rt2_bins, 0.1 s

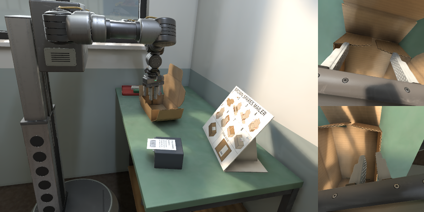R 473 -20 978, 4 2 -100, -94 -35 -5, 21. L 510 162 934, 0 0 -100, 100 8 0, 86. Base. Camera 203 -1137 1407, 24 89 -38, 97 -24 6

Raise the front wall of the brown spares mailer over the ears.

0 135 112 132 128 123 153 204 128 128 128 128 128 128 55 128 128 128
